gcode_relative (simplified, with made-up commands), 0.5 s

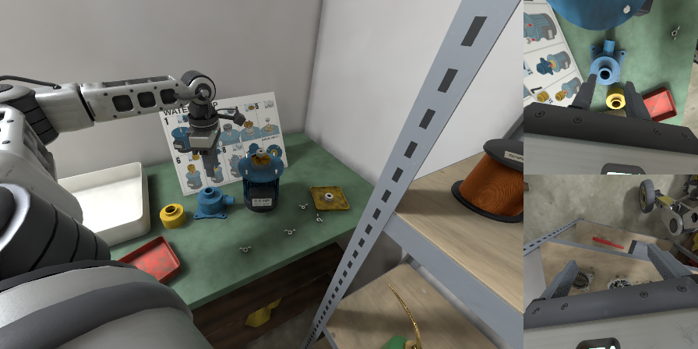R 13 -457 46, 0 0 -100, 0 100 0, 110. L 378 450 177, 0 0 -100, -80 -60 0, 44. Base. Head 39 39. Camera 107 54 520, 60 49 -63, 63 -78 0

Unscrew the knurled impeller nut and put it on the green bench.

T2 G91 G1 X95.0 Y-61.0 Z50.9 A-0.2 B-0.1 C-27.7 S44.1
